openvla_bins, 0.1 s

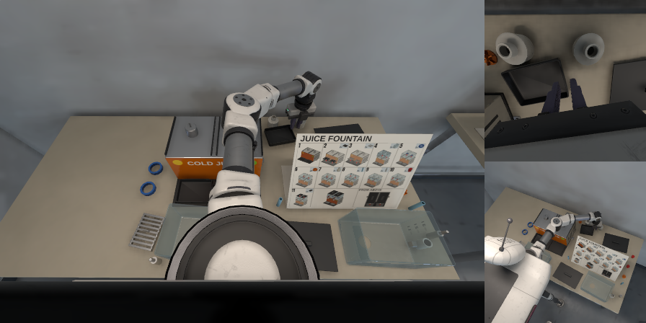R 243 -165 886, 0 52 85, 98 -18 11, 20. Base. Head 0 58. Camera 725, 0 -53 -85

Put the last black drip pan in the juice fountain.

128 133 134 128 128 128 46 128 128 128 128 128
